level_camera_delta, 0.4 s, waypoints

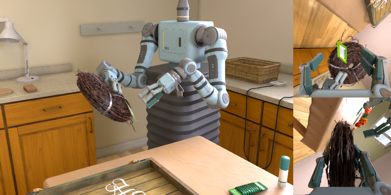R -157 374 1259, 25 32 -91, 67 -74 -8, 57. L -12 387 1197, -77 60 -22, -20 -56 -81, 103. Camera 567, -1 29 96, 100 2 0

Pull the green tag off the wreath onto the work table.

R500499501499500500491 L453531493499499499451
